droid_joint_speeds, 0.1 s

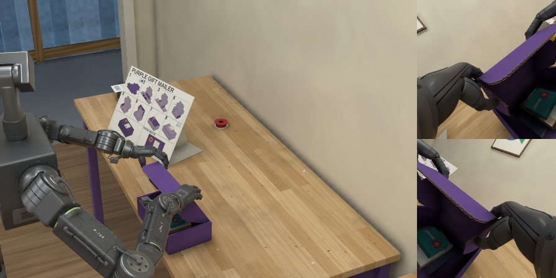R joints 44 57 -63 122 18 -31 60, 522 -102 955, 38 40 -83, 77 37 53, 41, tips 13 13 104, 18 67 105, 3 66 105, -10 66 102, -23 67 92. L joints 32 54 -51 127 13 -43 60, 510 107 957, 41 -35 -84, -81 27 -52, 40, tips 13 -13 104, 17 -67 106, 3 -65 105, -10 -66 102, -23 -68 92. Torso joints 725. Base. Camera -128 -1585 2118, 38 78 -50, 90 -44 0

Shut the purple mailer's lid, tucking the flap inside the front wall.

[-1.30, -0.36, 0.88, -0.05, -1.58, 0.45, 0.45, 0.51, 0.000, 0.000, 0.000, 0.000, 0.000, 0.000, 0.000, 0.000, 0.000, 0.000, 0.000, 0.000, 0.000, 0.000, 0.000, -1.02, -0.27, 0.44, -0.08, -1.64, 0.51, 0.55, 0.51, 0.000, 0.000, 0.000, 0.000, 0.000, 0.000, 0.000, 0.000, 0.000, 0.000, 0.000, 0.000, 0.000, 0.000, 0.000, 0.000, 0.000, 0.000, 0.00]
